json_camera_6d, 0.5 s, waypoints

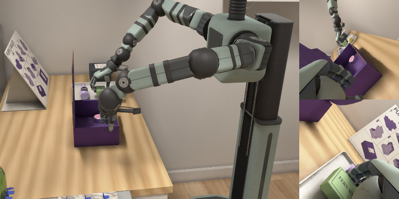R -236 -45 1842, -13 92 36, -95 -1 -31, 40, tips 13 8 104, 17 61 105, 3 61 105, -11 60 103. L -135 87 1331, -7 82 57, 20 57 -80, 26, tips 12 -20 104, 17 -59 105, 4 -58 105, -10 -59 102. Base. Camera 1530, 3 -92 -39
{"right": {"position": [-0.236, -0.045, 1.842], "rotation": [0.286, 0.383, -0.879, -0.950, -0.008, -0.312], "gripper": 0.040, "thumb": [0.013, 0.008, 0.104], "index": [0.017, 0.061, 0.105], "middle": [0.003, 0.061, 0.105], "ring": [-0.011, 0.060, 0.103]}, "left": {"position": [-0.135, 0.087, 1.331], "rotation": [0.978, -0.054, 0.201, 0.195, 0.570, -0.798], "gripper": 0.026, "thumb": [0.012, -0.020, 0.104], "index": [0.017, -0.059, 0.105], "middle": [0.004, -0.058, 0.105], "ring": [-0.010, -0.059, 0.102]}, "base": [0.000, 0.000, 0.000]}

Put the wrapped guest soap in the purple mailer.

{"right": {"position": [-0.217, -0.069, 1.719], "rotation": [0.226, 0.385, -0.895, -0.966, -0.029, -0.257], "gripper": 0.025, "thumb": [0.012, 0.023, 0.103], "index": [0.017, 0.054, 0.103], "middle": [0.004, 0.056, 0.104], "ring": [-0.011, 0.058, 0.102]}, "left": {"position": [-0.134, 0.087, 1.331], "rotation": [0.978, -0.053, 0.202, 0.196, 0.570, -0.798], "gripper": 0.027, "thumb": [0.012, -0.020, 0.104], "index": [0.017, -0.059, 0.105], "middle": [0.004, -0.058, 0.106], "ring": [-0.010, -0.059, 0.102]}, "base": [0.000, 0.000, 0.000]}
